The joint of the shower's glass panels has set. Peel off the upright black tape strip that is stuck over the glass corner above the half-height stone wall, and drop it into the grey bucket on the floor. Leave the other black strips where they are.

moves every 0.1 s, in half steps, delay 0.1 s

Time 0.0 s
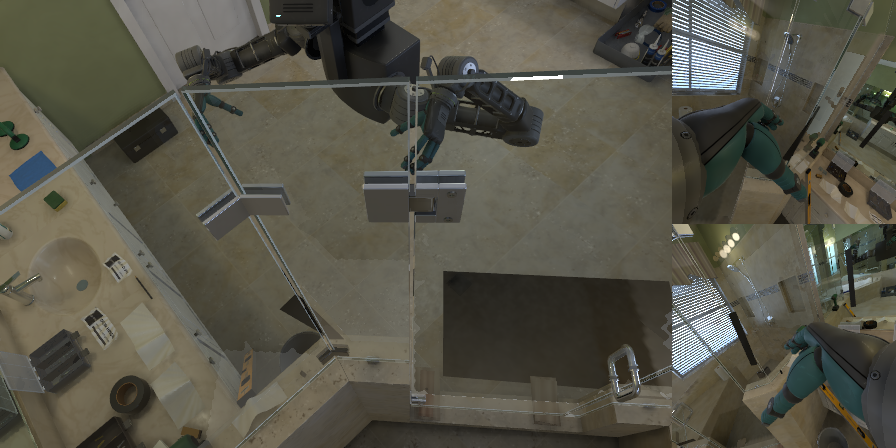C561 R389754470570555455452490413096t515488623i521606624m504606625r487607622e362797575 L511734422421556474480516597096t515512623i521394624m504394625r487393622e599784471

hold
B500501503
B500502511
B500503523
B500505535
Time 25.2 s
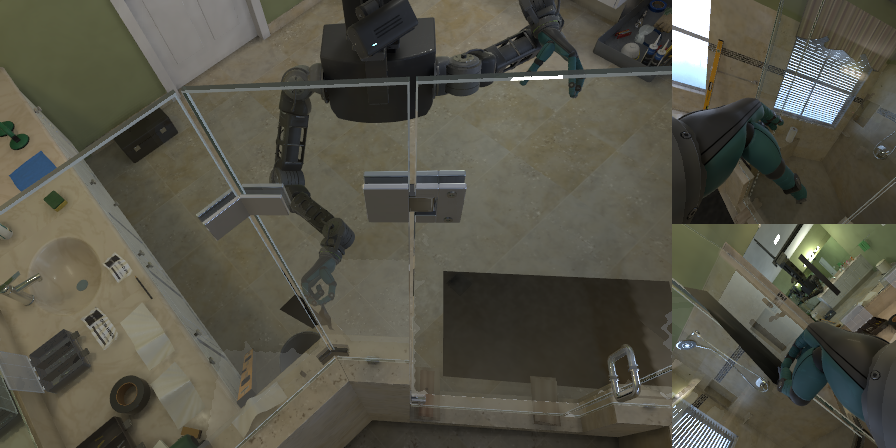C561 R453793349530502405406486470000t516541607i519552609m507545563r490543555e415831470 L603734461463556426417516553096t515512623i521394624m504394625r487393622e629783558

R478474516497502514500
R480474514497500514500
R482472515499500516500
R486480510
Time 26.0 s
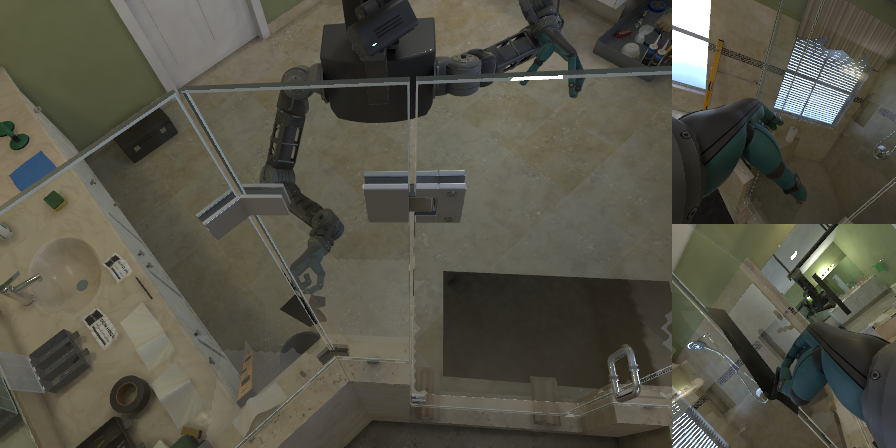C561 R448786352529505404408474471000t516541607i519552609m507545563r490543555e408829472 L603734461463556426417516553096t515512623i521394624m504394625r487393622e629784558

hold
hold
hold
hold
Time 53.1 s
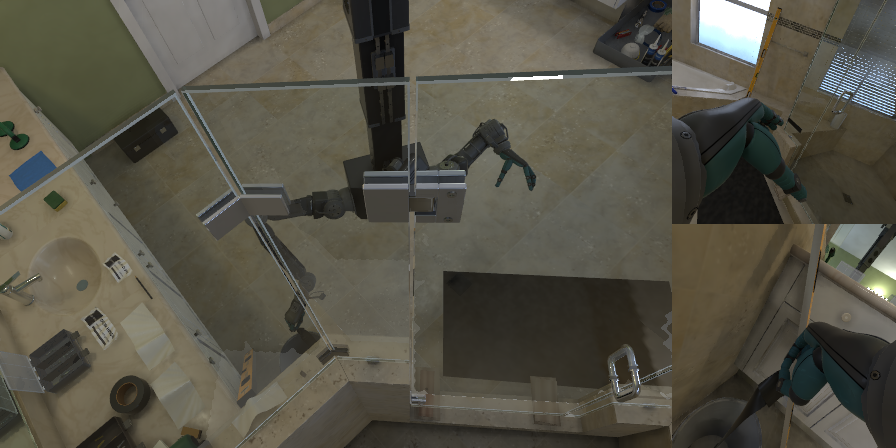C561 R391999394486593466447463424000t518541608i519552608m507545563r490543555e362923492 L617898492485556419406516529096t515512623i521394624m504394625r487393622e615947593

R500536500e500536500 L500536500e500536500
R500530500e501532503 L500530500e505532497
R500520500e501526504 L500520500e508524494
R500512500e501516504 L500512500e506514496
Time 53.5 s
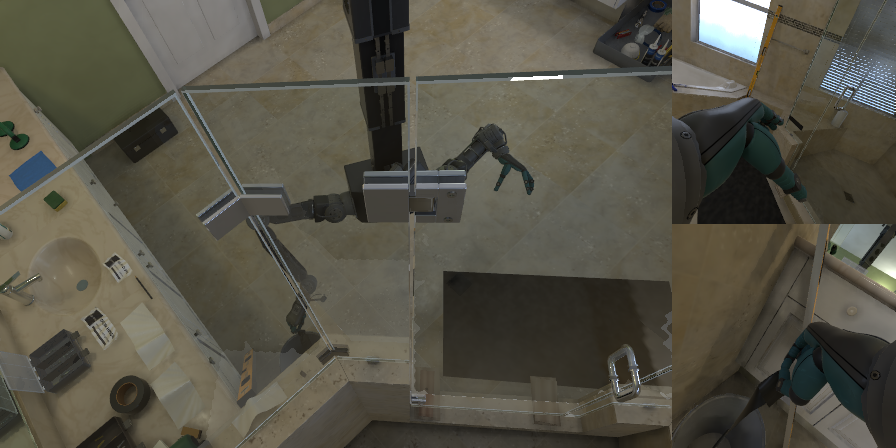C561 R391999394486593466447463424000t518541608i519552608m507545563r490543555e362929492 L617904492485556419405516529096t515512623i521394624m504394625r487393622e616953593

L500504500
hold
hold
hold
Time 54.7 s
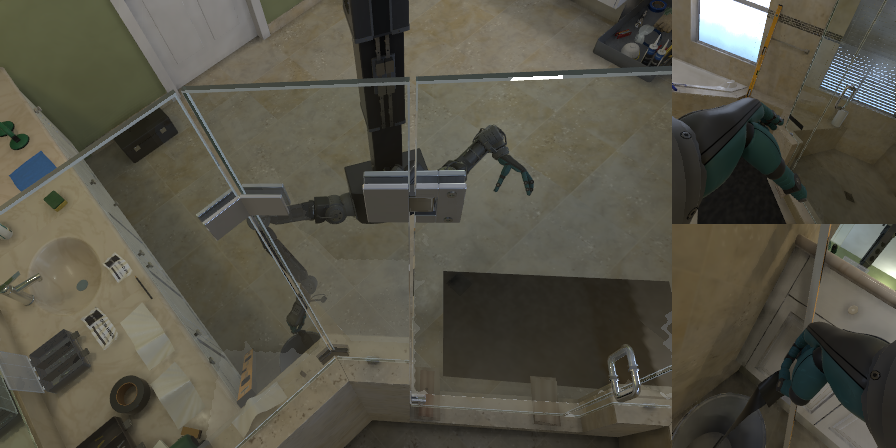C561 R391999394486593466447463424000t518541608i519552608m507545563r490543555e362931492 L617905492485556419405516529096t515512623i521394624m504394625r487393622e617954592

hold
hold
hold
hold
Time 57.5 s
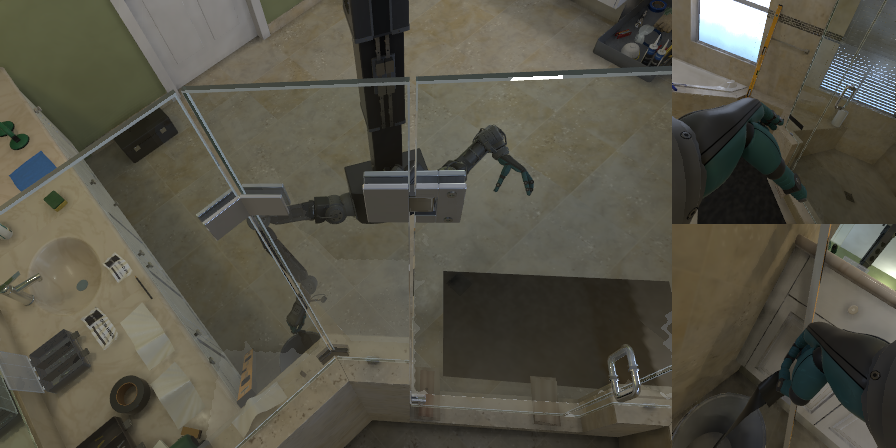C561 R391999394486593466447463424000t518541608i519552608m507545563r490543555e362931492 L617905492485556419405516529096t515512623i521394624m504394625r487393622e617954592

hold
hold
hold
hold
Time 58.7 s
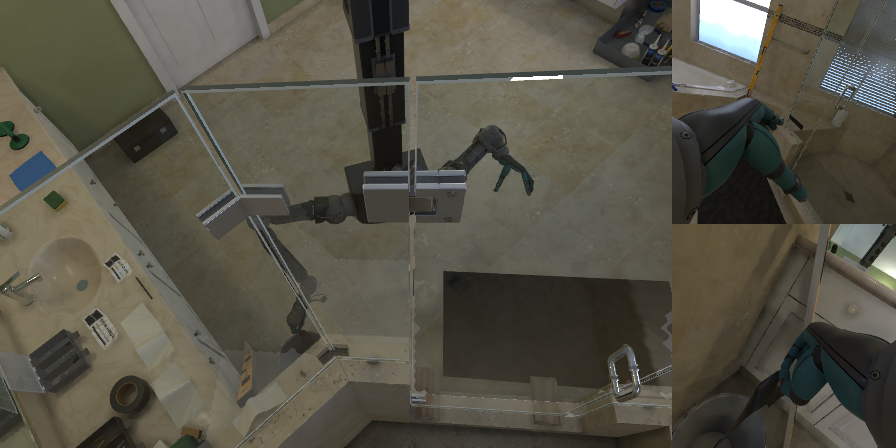C561 R391999394486593466447463424000t518541608i519552608m507545563r490543555e362931492 L617905492485556419405516529096t515512623i521394624m504394625r487393622e617954592

hold
hold
hold
hold
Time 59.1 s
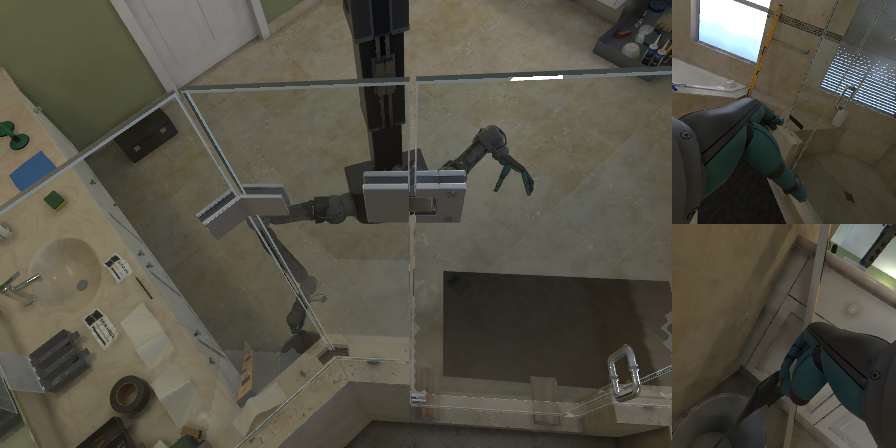C561 R391999394486593466447463424000t518541608i519552608m507545563r490543555e362931492 L617905492485556419405516529096t515512623i521394624m504394625r487393622e617954592

hold
R499522489
R499546478503500499500
R498566470505500497500
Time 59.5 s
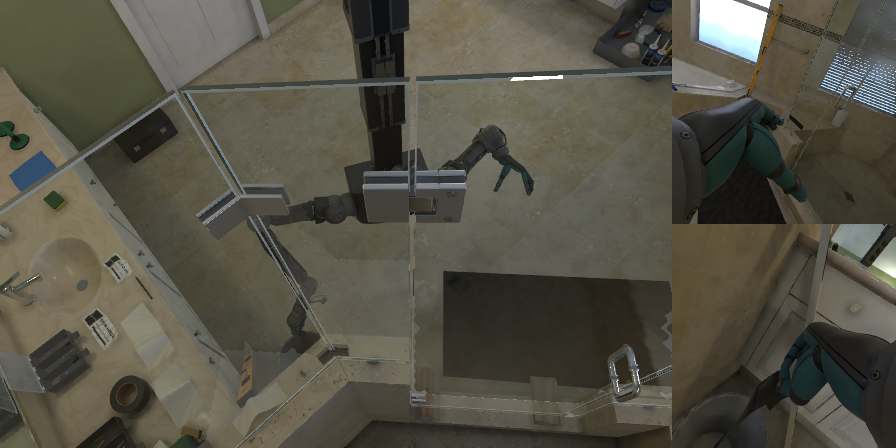C561 R390999393486593466447464424000t518541608i519552608m507545563r490543555e362932491 L617905492485556419405516529096t515512623i521394624m504394625r487393622e617954592

R498576463505500497500
R498584461505502497500
R498584463504502499500
R498584463504500499500
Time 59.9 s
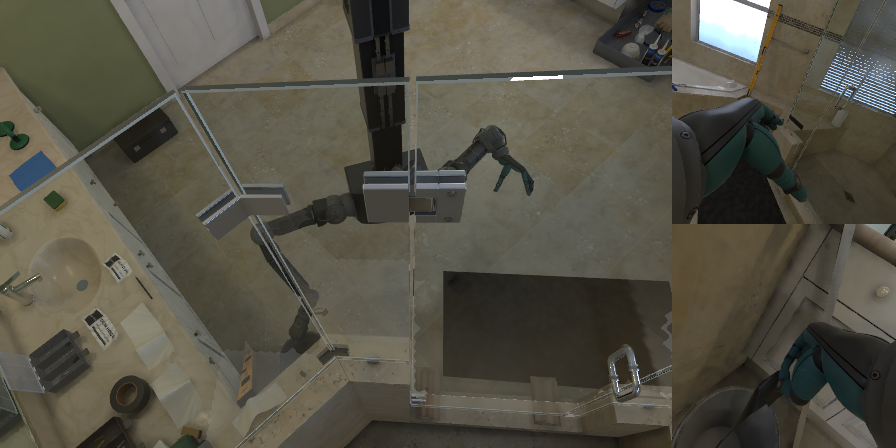C561 R390999384487595471445468422000t518541608i519551608m507545563r490543555e363950482 L617905492485556419405516529096t515512623i521394624m504394625r487393622e617954592

R498582463505500497500
R498582461505500497500
R498582461505500497500
R497582465504502499500
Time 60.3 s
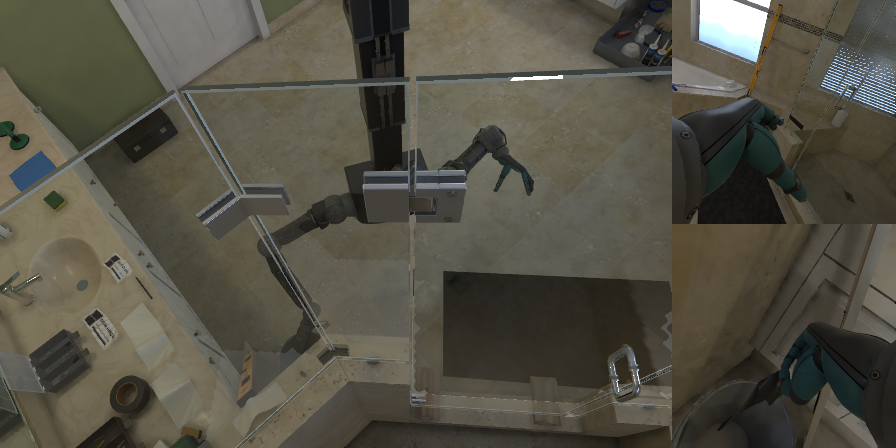C561 R389999377489596474445472421000t518540608i519551608m507545563r490543555e367962477 L617905492485556419405516529096t515512623i521394624m504394625r487393622e617954592

R498578470504502499500
R500570481
R500564494
R499562502e523532489
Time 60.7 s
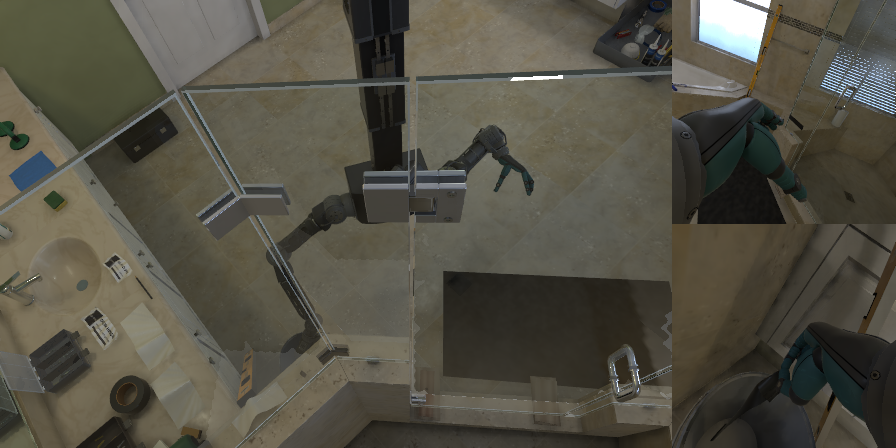C561 R389999371489597477444475421000t518540608i519551608m507545563r490543555e374975472 L617905492485556419405516529096t515512623i521394624m504394625r487393622e617954592

R499560502
R498556499
R497556503
R489550507
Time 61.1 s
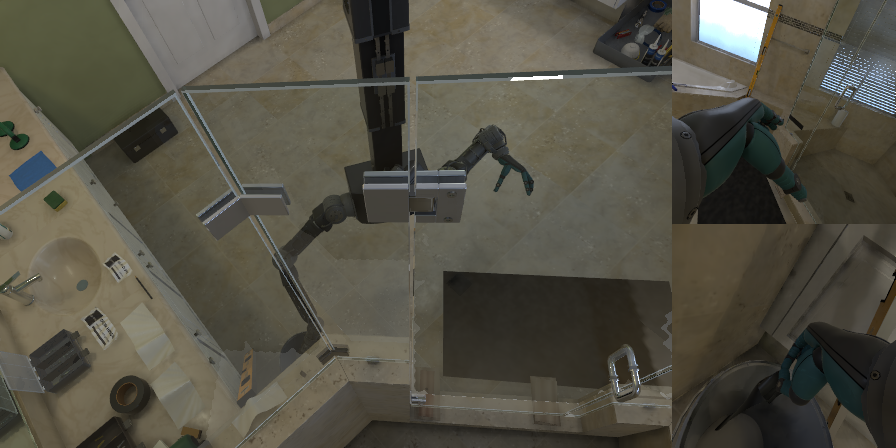C561 R389999371489597477444475421000t518540608i519551608m507545563r490543555e379983470 L617905492485556419405516529096t515512623i521394624m504394625r487393622e616954592

R479544512
R471540516
R470538515
R471540516
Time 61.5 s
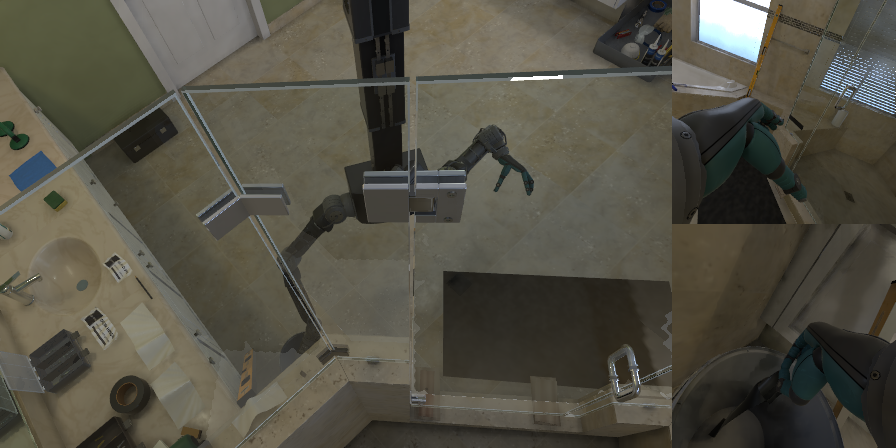C561 R384999374489597477444475421000t518540608i519551608m507545563r490543555e383988470 L617905492485556419405516529096t515512623i521394624m504394625r487393622e616954592

R474540514
R479546512
R482550509
R485552508
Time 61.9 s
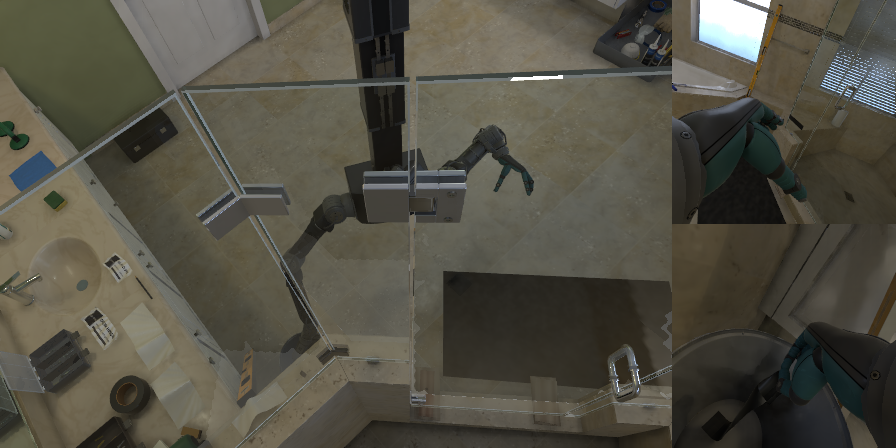C561 R379999377489597477444475421000t518540608i519551608m507545563r490543555e386993471 L617905492485556419405516529096t515512623i521394624m504394625r487393622e617954592

R487552508
R487552508
R487550508
R487542506
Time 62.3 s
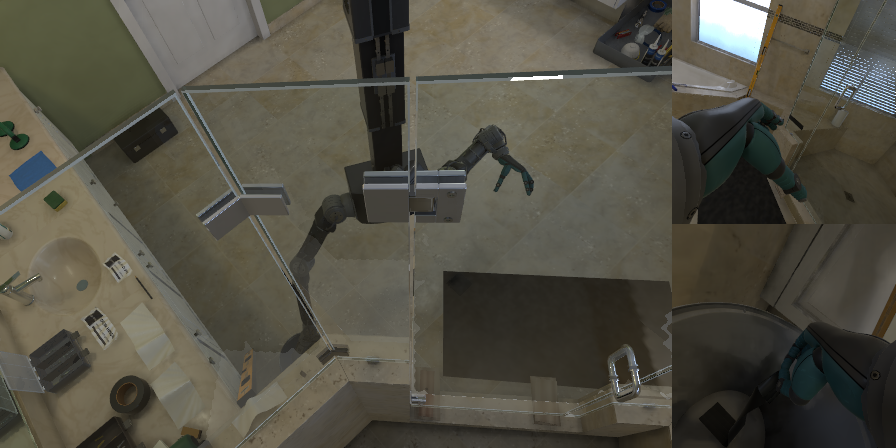C561 R375999378489597477444475421000t518540608i519551608m507545563r490543555e396999470 L617905492485556419405516529096t515512623i521394624m504394625r487393622e617954592

R492534506
R495518503
hold
hold
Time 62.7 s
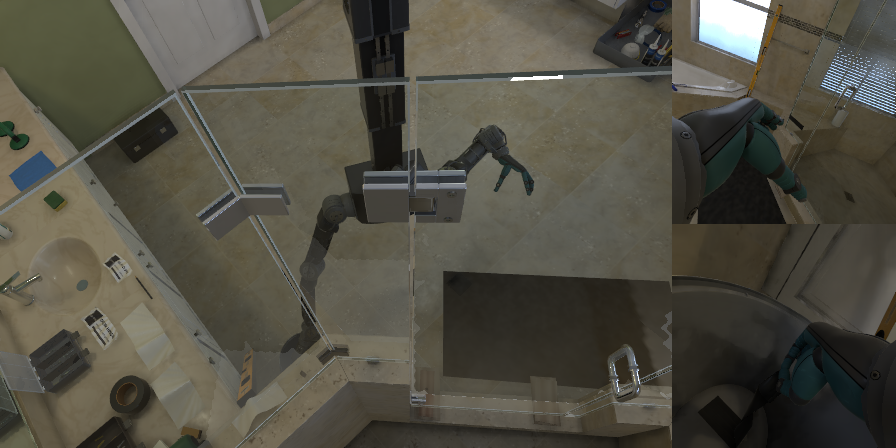C561 R374999379489597476444475421000t518540608i519551608m507545563r490543555e406999467 L617905492485556419405516529096t515512623i521394624m504394625r487393622e616954592

hold
hold
hold
hold
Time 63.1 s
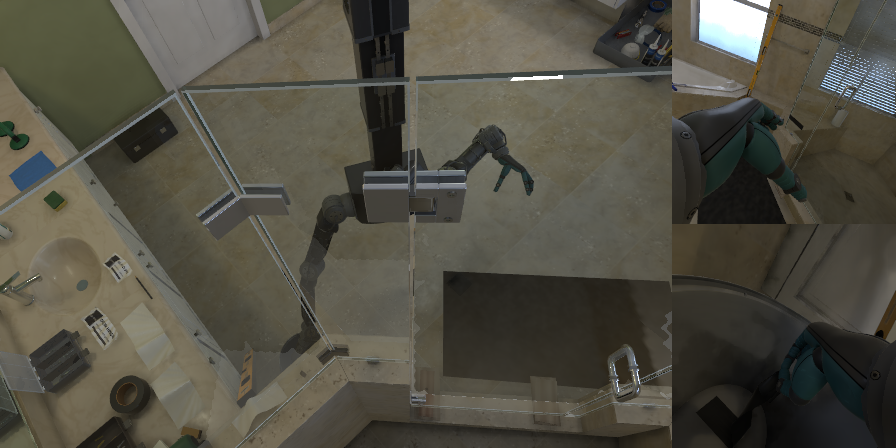C561 R374999379489597477444474421000t518540608i519551608m507545563r490543555e407999467 L617905492485556419405516529096t515512623i521394624m504394625r487393622e616954592

hold
hold
hold
hold
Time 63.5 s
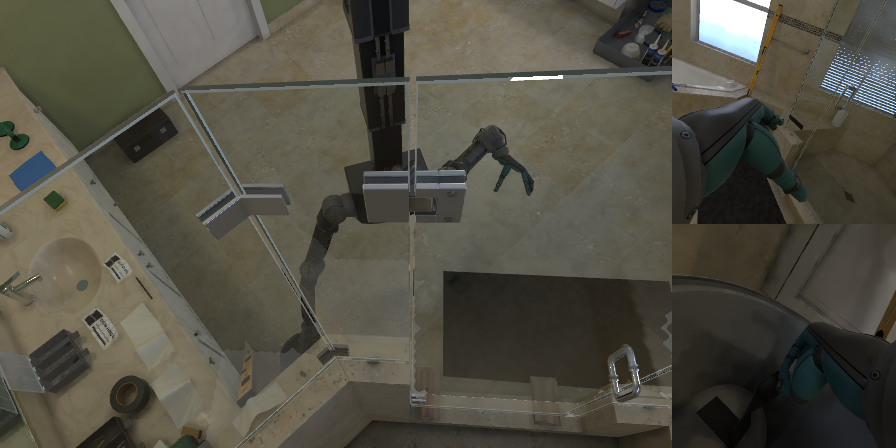C561 R374999379489597477444474421000t518540608i519551608m507545563r490543555e407999467 L617905492485556419405516529096t515512623i521394624m504394625r487393622e616954592

hold
hold
hold
Rt504522483i505480483
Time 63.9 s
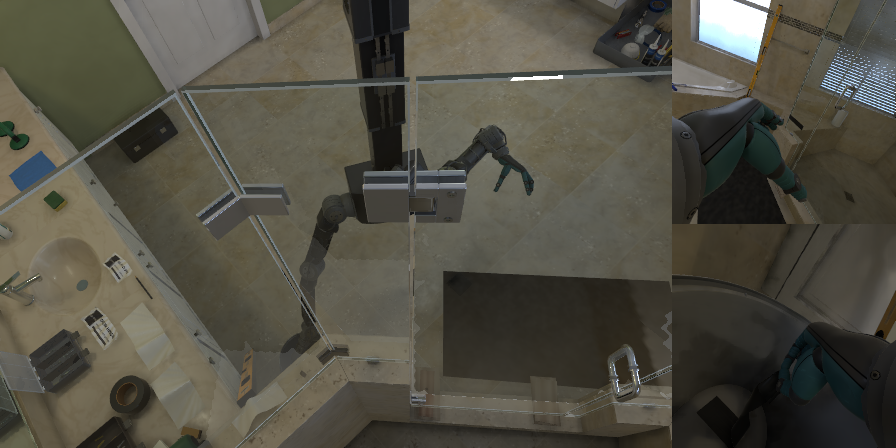C561 R374999379489597477444474421000t518540608i519551608m507545563r490543555e407999467 L617905492485556419405516529096t515512623i521394624m504394625r487393622e616954592

Rt501509495i502492495m500500502r500499503
Rt498485506i498517506m500499508r500499506
Rt497471508i496530508m500499507r500498509
Rt496471507i496533508m500500508r500498507
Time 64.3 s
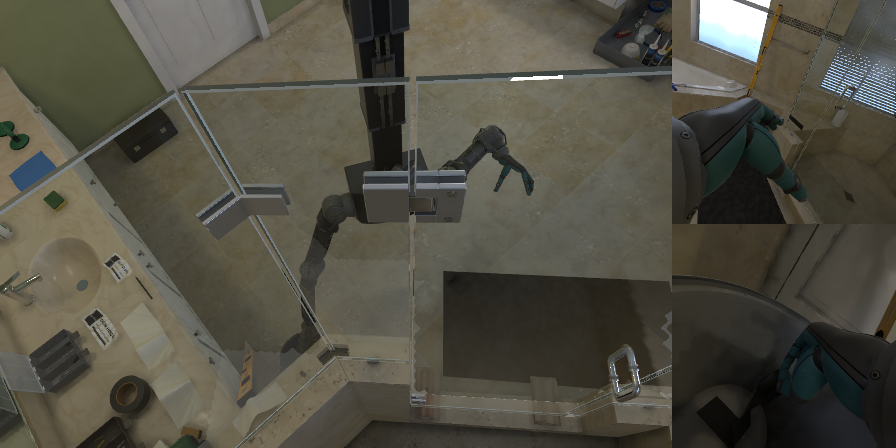C561 R374999379489597477444474421000t517536610i518558611m507544567r490542560e407999467 L617905492485556419405516529096t515512623i521394624m504394625r487393622e616954592

Rt498482502m500500505r500499505
Rt499492500i499507500
Rt500497500
hold
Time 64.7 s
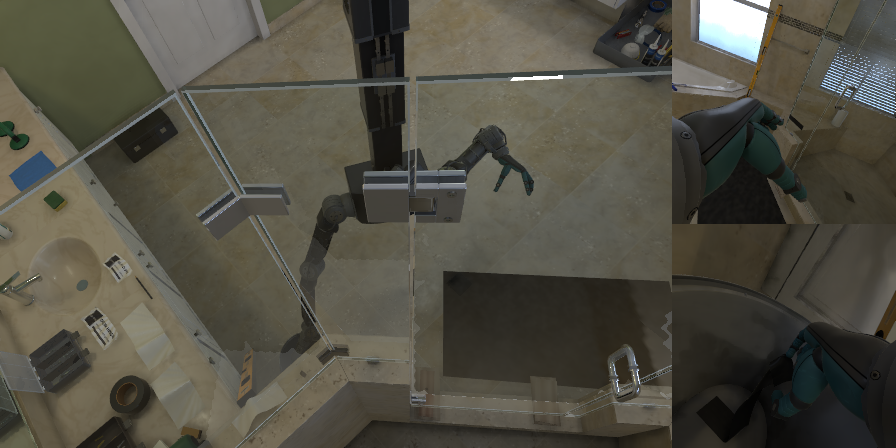C561 R374999379489597477444474421039t514510615i515584617m507543574r490540566e407999467 L617905492485556419405516529096t515512623i521394624m504394625r487393622e616954592

R500492500t501500500
R500480500
R498466499e440470516
R496454499e434460514
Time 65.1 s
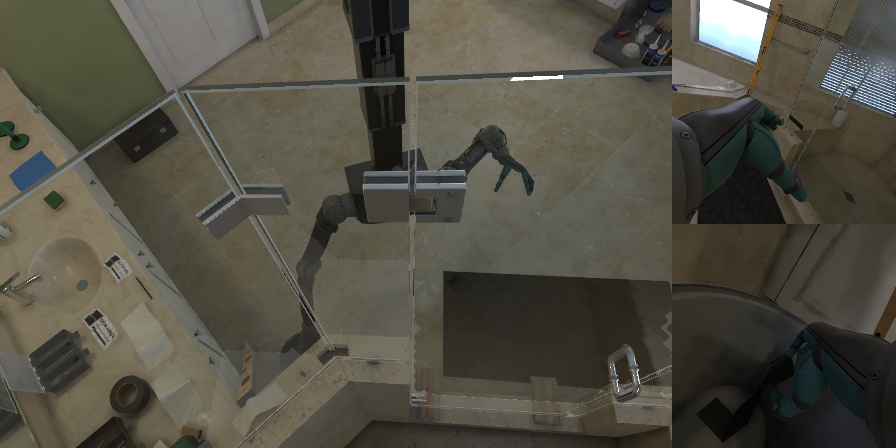C561 R374999379489597476444474421040t515510615i514584616m507543574r490540566e402999468 L617905492485556419405516529096t515512623i521394624m504394625r487393622e617954592

R498448499
R500448500
R502446501
R502446501
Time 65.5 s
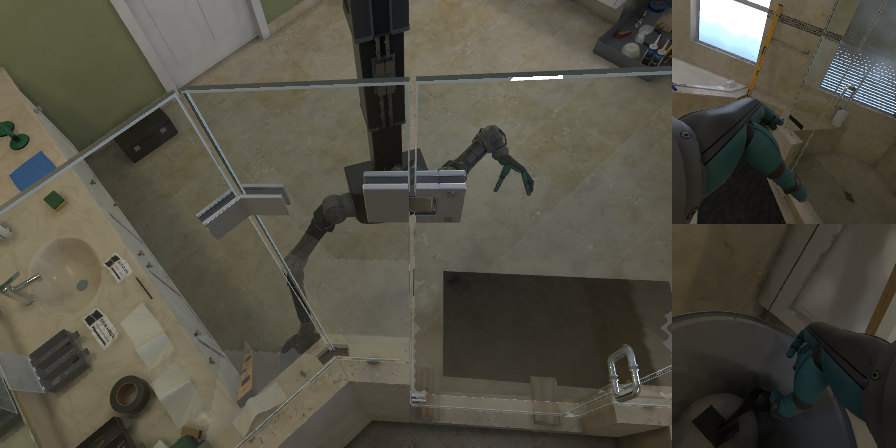C561 R374999379489597477444474421040t515510615i514584616m507543574r490540566e389996472 L617905492485556419405516529096t515512623i521394624m504394625r487393622e616954592

R500442500
R500436500
R500424500
R503414503e455430508
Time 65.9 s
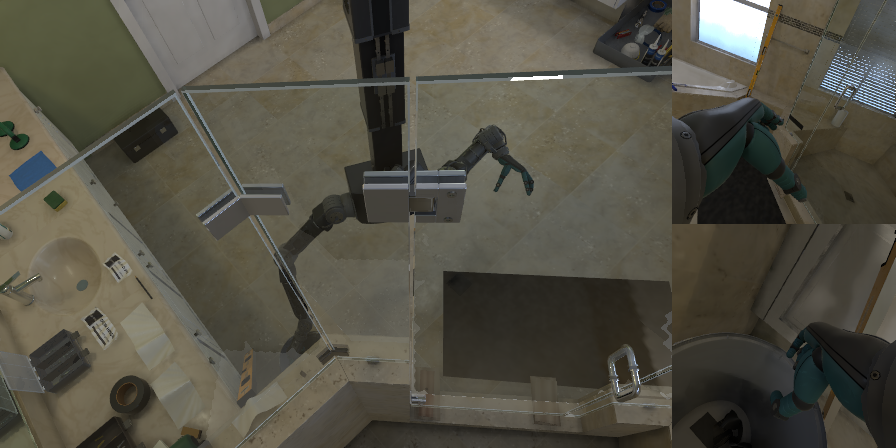C561 R374999380489597476444474421040t515510615i514584616m507543574r490540566e379986474 L617905492485556419405516529096t515512623i521394624m504394625r487393622e616954592

R503408505
R503406505
R503404505
R505404504
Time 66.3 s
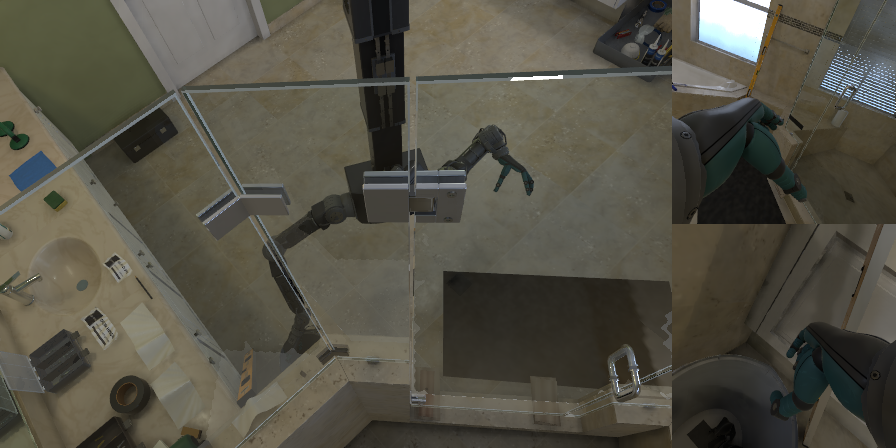C561 R375999381489597476444474421040t515510615i514584616m507543574r490540566e370971477 L617905492485556419405516529096t515512623i521394624m504394625r487393622e616954592

R505410504
R503422503
R501444503
R501468503
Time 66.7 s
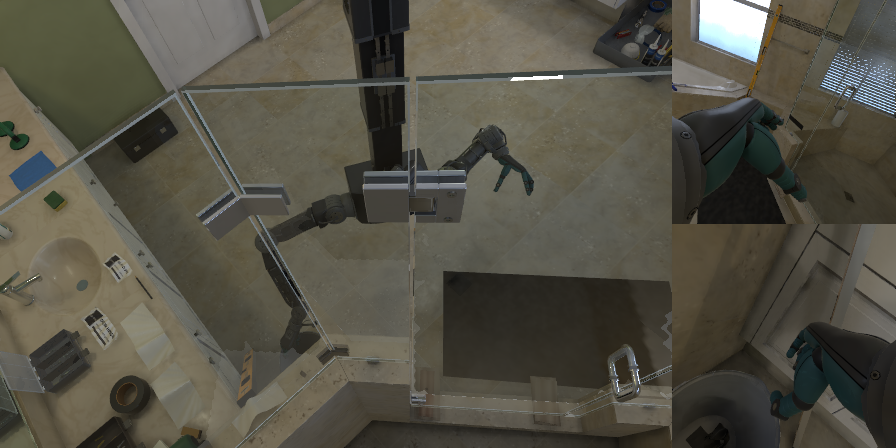C561 R375999382489597476444474421040t515510615i514584616m507543574r490540566e365957480 L617905492485556419405516529096t515512623i521394624m504394625r487393622e616954592

R502486501
hold
hold
hold
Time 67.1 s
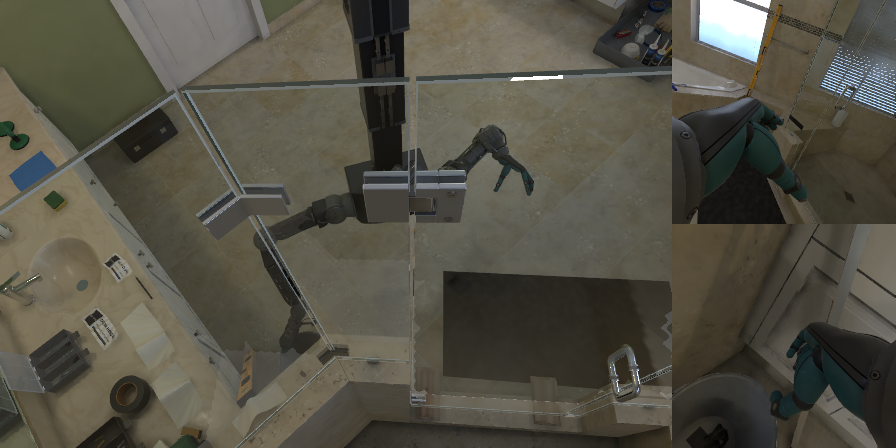C561 R376999382489597477444475421040t515510615i514584616m507543574r490540566e364954481 L617905492485556419405516529096t515512623i521394624m504394625r487393622e616954592

hold
hold
hold
hold
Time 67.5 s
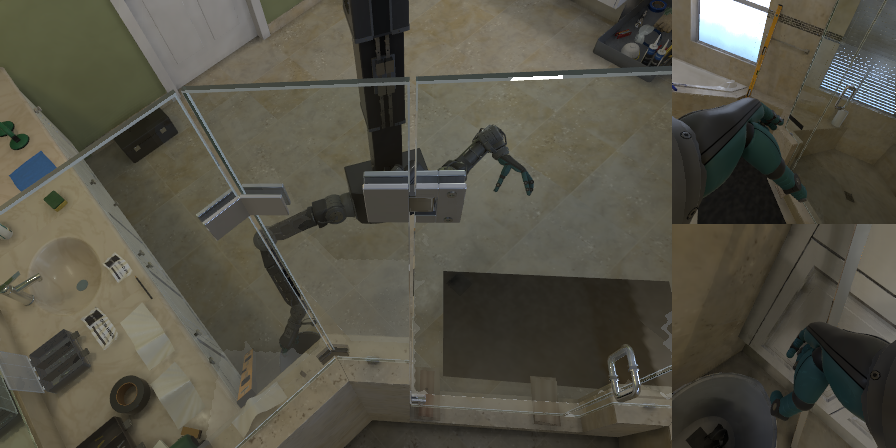C561 R376999382489597477444475421040t515510615i514584616m507543574r490540566e364954481 L617905492485556419405516529096t515512623i521394624m504394625r487393622e616954592

hold
hold
hold
hold
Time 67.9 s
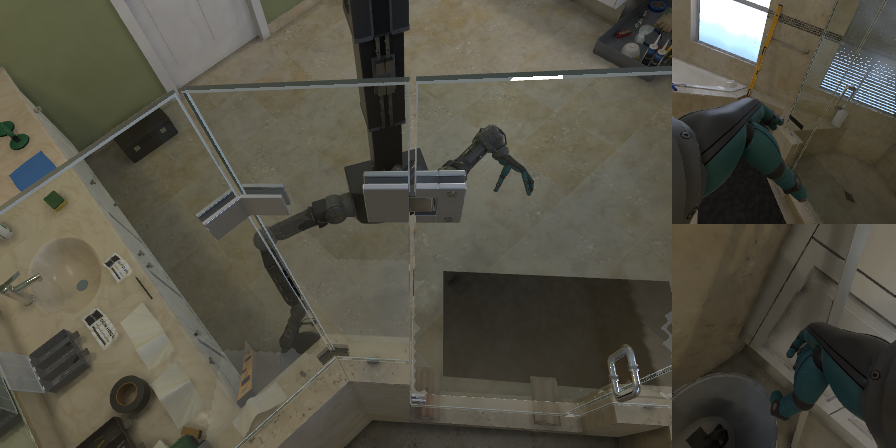C561 R376999382489597477444475421040t515510615i514584616m507543574r490540566e364954481 L617905492485556419405516529096t515512623i521394624m504394625r487393622e616954592

done
